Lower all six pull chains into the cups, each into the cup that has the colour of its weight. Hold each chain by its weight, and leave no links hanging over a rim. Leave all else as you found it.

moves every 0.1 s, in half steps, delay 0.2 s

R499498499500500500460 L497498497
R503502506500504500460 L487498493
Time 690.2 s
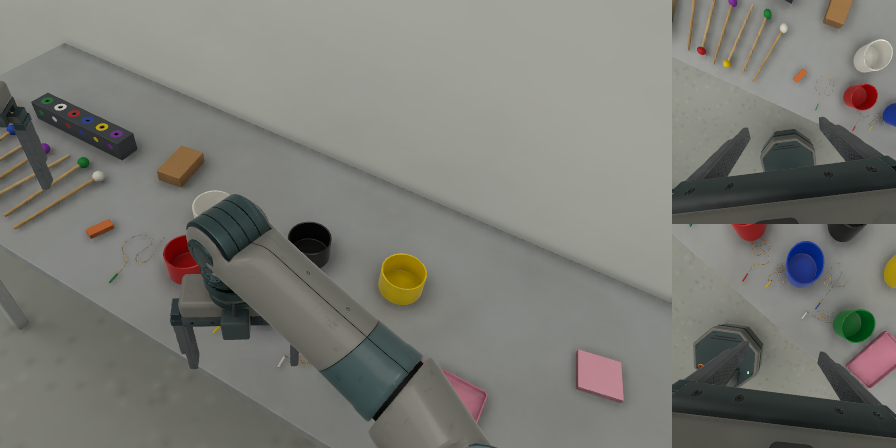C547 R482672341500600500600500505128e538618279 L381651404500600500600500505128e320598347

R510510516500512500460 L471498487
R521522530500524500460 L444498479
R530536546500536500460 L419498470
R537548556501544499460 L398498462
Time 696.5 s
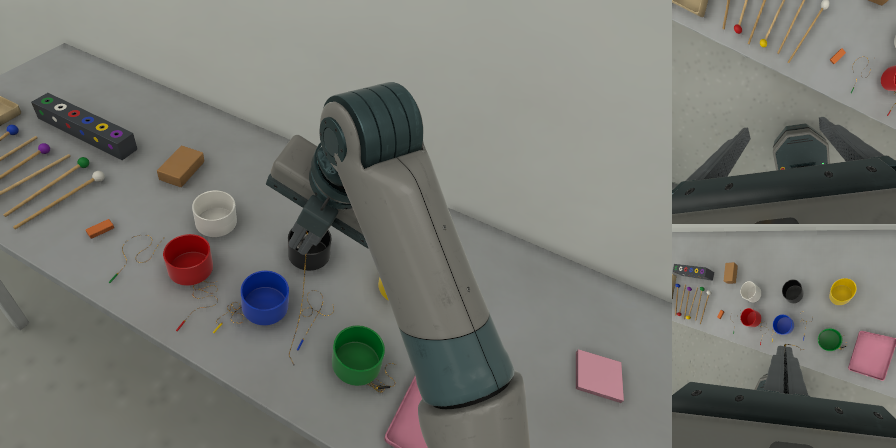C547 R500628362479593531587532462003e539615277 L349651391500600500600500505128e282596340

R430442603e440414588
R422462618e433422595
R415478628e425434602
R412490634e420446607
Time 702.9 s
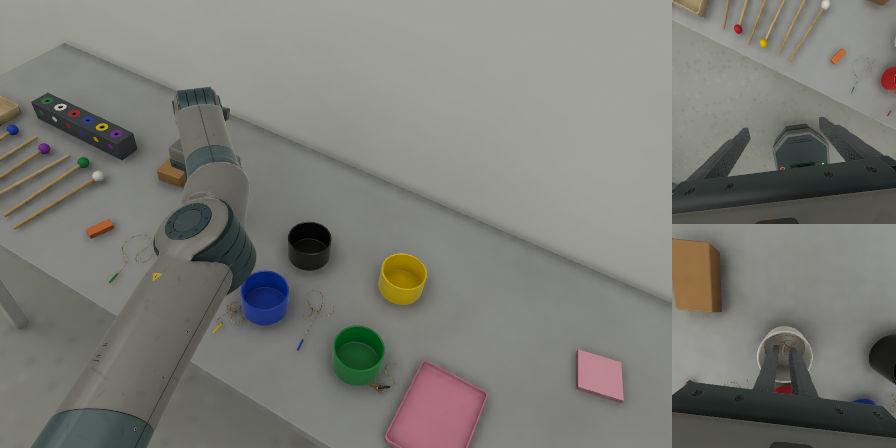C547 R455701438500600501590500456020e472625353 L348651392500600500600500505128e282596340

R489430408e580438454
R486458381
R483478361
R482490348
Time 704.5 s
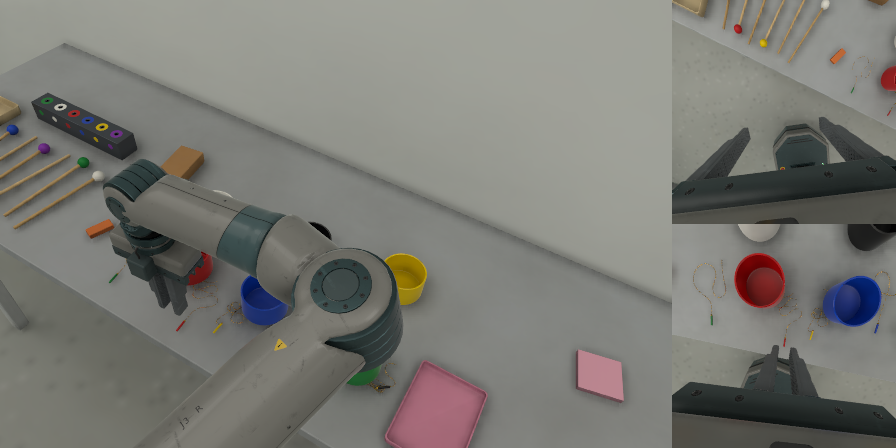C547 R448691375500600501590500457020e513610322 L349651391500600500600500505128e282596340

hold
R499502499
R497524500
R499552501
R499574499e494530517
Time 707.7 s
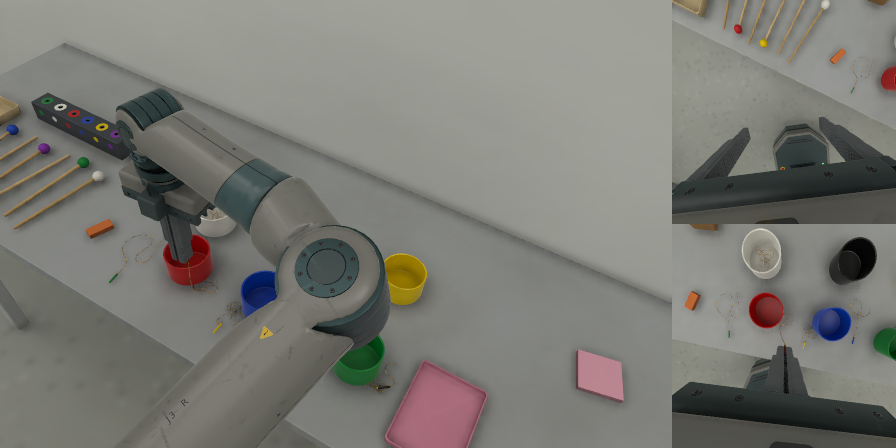C547 R453669388500600500590500457003e509602324 L349651391500600500600500505128e282596340

R505368517e462446506
R501380507
R500398503
R499420499
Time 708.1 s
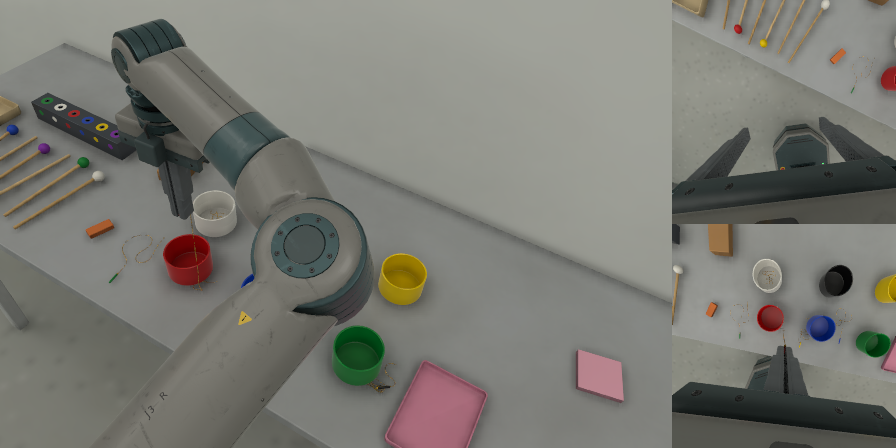C547 R454649393500600500590500457003e504593324 L349651391500600500600500505128e282596340

R496436501
R487442510
R477436519
R470422526
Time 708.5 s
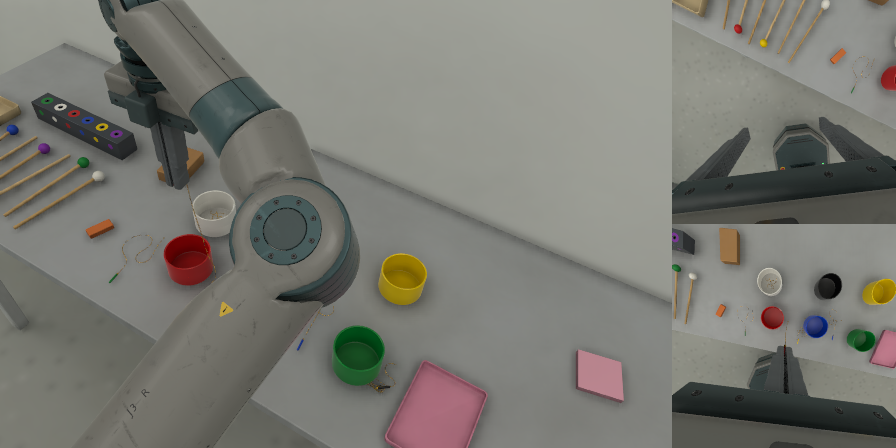C547 R454635394500600500590500457003e500588324 L348651391500600500600500505128e282596340

R470412526e430458525
R471414525e427458522
R474422522
R471444528
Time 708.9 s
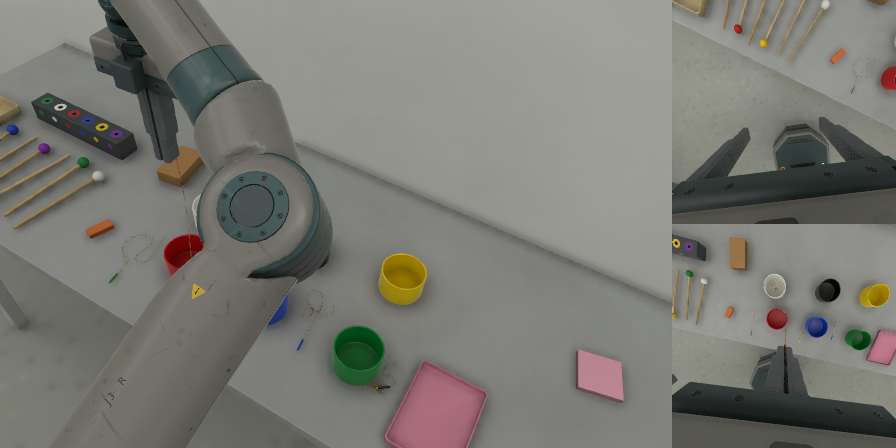C547 R451625398500600500590500457003e492583327 L348651392500600500600500505128e282596340

R470462529
R474480525
hold
R493494504
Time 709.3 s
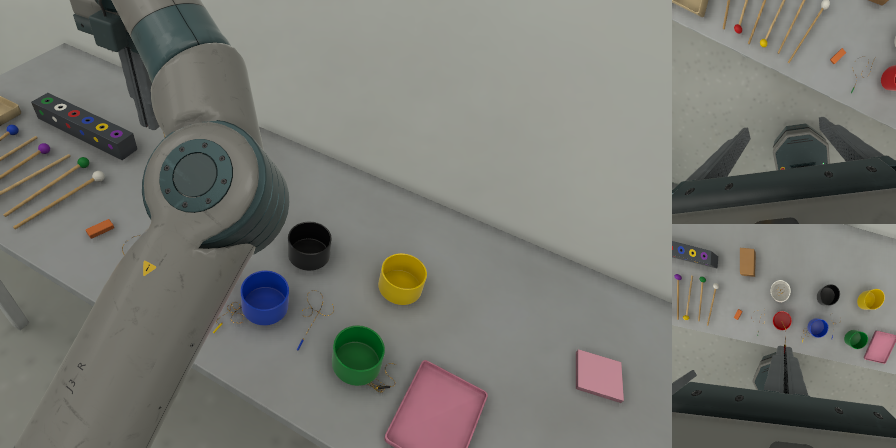C547 R447615402500600500590500457003e482578330 L348651391500600500600500505128e282596340

hold
hold
hold
hold
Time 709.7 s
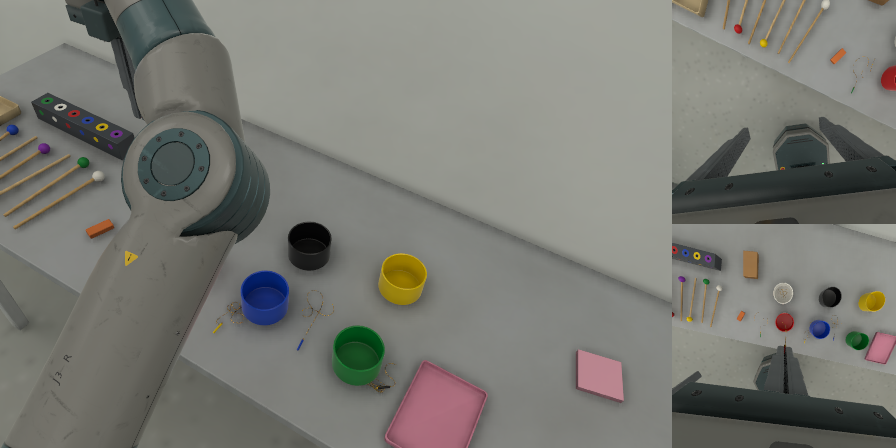C547 R445614404500600500590500457003e479577332 L348651391500600500600500505128e282596340

hold
hold
hold
hold
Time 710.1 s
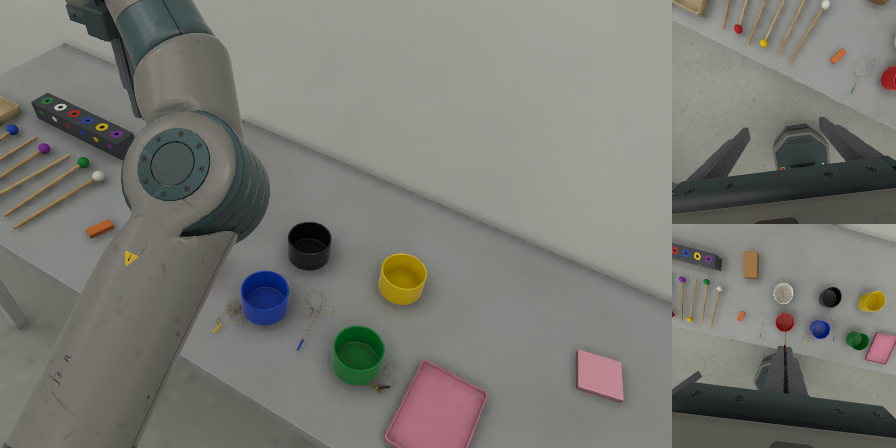C547 R445614404500600500590500457003e479577332 L348651391500600500600500505128e282596340

hold
hold
hold
hold
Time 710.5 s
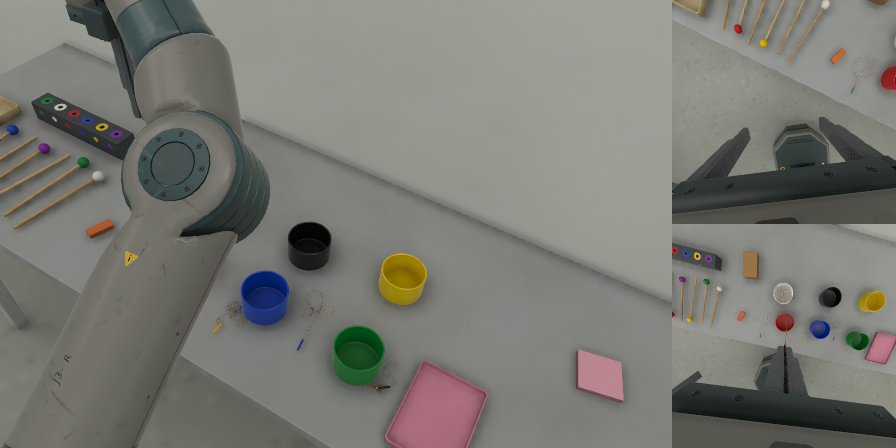C547 R445614404500600500590500457003e479577332 L348651391500600500600500505128e282596340

R500526497
R500558497
R500598497e542546507
R500626497e549554505
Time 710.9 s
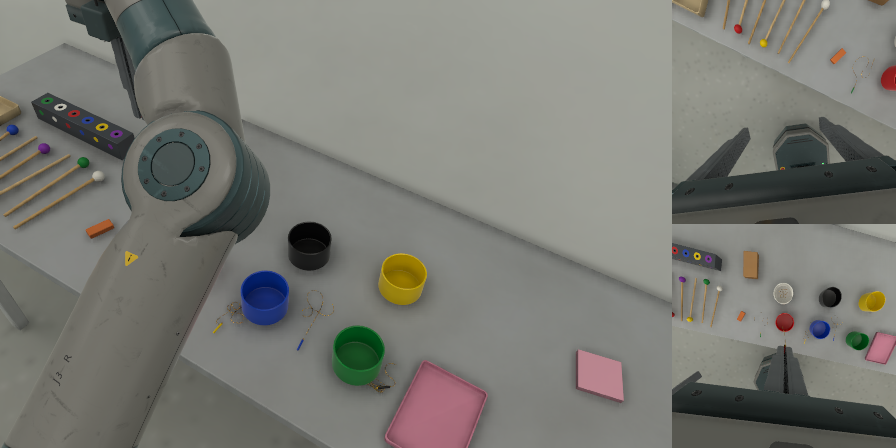C547 R445614404500600500590500457003e479578332 L348651391500600500600500505128e282596340

R500644497e551562507
R500652497e548568510
R500654497e542570512
R500654497e536570512
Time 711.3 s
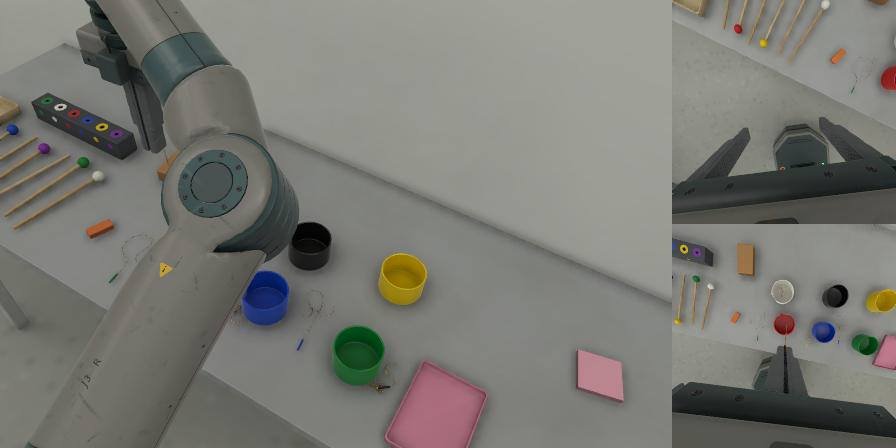C547 R445631404501600500590499456003e487585332 L348651391500600500600500505128e282596340

R500654497e531572515
R499654499e524572516
R501654504e518574519
R503654509e511572520
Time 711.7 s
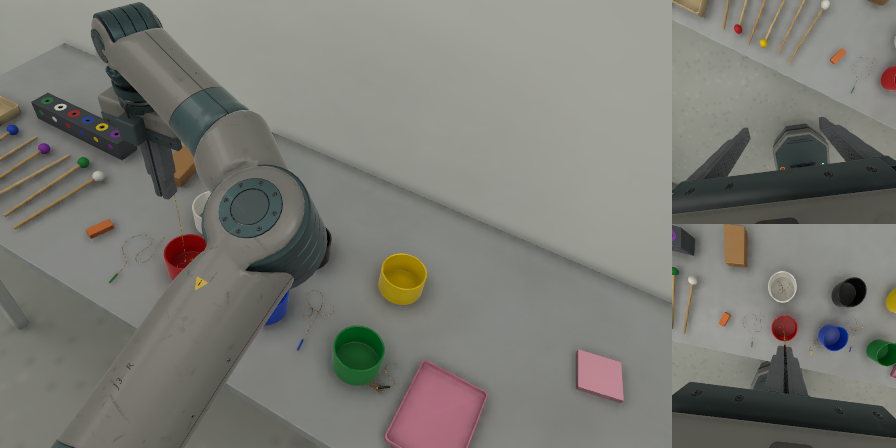C547 R445655404500600500590500457003e493595334 L348651391500600500600500505128e282596340

R505654511
R507652510
R504640507
R503622503
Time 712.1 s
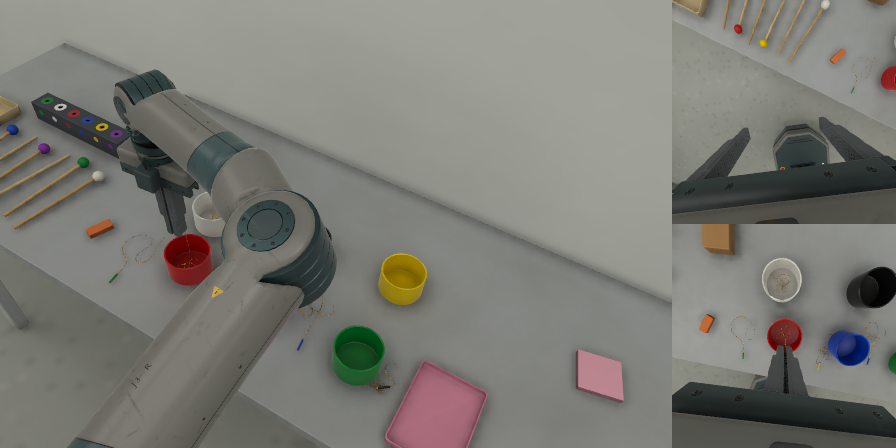C547 R446679405500600499590500457003e496606337 L348651391500600500600500505128e282596340

R500594500e495548515
R499566499e494530511
R497538497
hold
